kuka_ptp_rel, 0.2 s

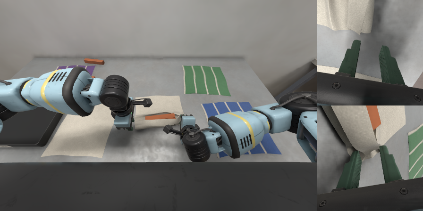R joints 98 32 -114 133 9 -95 21, 431 -115 829, 76 0 -65, 65 0 76, 30. L joints 106 36 -92 123 79 -88 -3, 388 119 875, 1 0 -100, -100 0 -1, 31. Torso joints 416. Base. Head 0 55. Camera 181 0 1312, 57 0 -82, 0 -100 0

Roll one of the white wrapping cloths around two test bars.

R: PTP_REL {A1 0.04, A2 -0.04, A3 0.29, A4 0.52, A5 0.43, A6 -0.38, A7 0.00}
R: GRIP(32.9)
